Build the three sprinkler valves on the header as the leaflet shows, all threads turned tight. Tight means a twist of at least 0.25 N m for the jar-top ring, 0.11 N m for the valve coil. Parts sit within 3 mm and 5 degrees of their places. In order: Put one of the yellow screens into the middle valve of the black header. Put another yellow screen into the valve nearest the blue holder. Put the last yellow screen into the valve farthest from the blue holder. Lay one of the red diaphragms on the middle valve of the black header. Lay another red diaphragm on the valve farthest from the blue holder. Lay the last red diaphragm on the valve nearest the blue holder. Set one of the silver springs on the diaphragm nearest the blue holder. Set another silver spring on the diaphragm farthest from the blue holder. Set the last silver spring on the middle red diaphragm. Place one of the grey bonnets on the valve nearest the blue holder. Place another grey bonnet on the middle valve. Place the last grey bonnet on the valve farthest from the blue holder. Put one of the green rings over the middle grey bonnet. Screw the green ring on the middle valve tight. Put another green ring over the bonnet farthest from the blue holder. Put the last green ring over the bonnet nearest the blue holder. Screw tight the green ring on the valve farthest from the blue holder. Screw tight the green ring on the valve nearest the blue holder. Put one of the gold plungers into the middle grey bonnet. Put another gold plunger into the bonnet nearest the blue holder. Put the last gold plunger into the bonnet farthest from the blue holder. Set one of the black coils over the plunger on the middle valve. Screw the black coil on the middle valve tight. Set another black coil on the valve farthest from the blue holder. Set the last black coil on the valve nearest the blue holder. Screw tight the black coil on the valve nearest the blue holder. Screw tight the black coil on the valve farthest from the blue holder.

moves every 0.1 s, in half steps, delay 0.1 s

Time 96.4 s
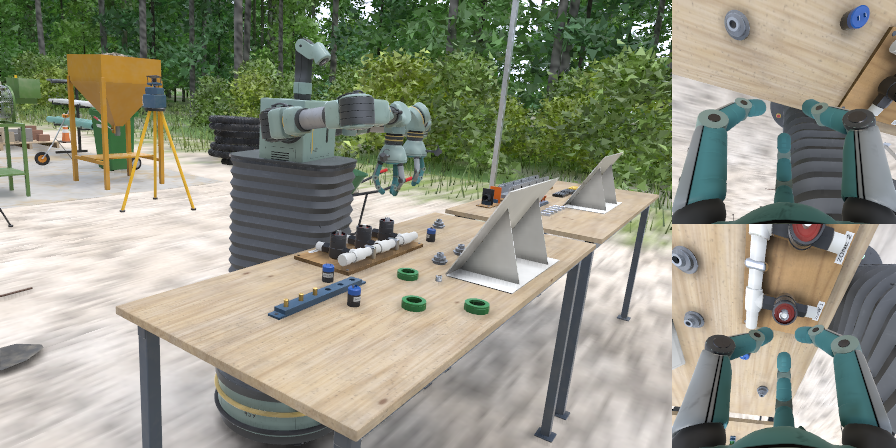C514 R546577674500600499443500582030t500477647i520511646m480511647e511514612 L572577734500600499517499401048t500532646i528484646m473484646e581530802

B514541542
B516551552
B517555556
B516554554
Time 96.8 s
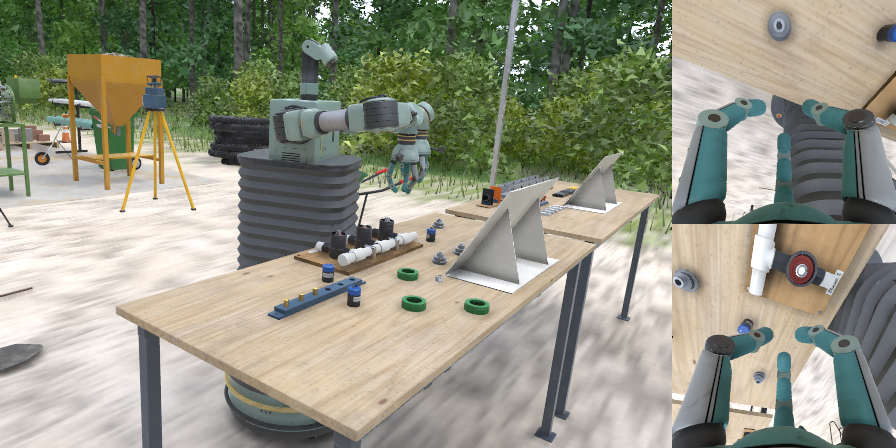C514 R562577694500600500434500575030t500477647i520511646m480511647e535514632 L581577757500600500527500404048t500532646i528484646m473484646e582530828

B514546547
B511533535
B506518520
hold
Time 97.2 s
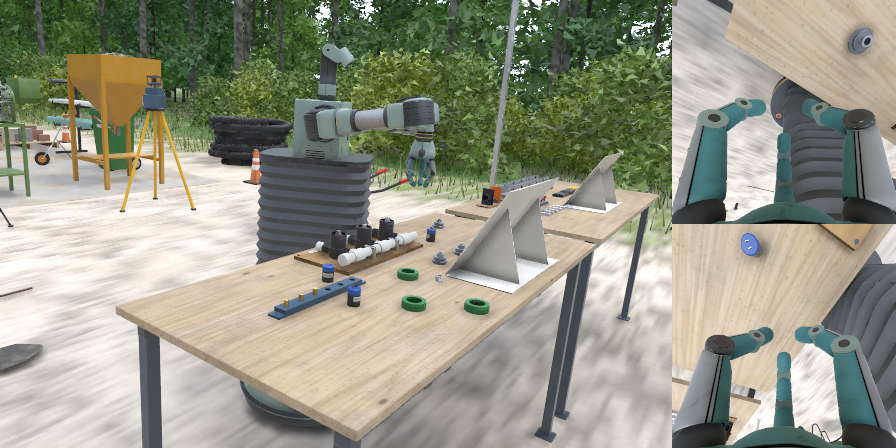C514 R579577726500600499424501566030t500477647i520511646m480511647e560514657 L590577791500600499540499408048t500532646i528484646m473484646e582530858

hold
L497496496502500500500
hold
hold
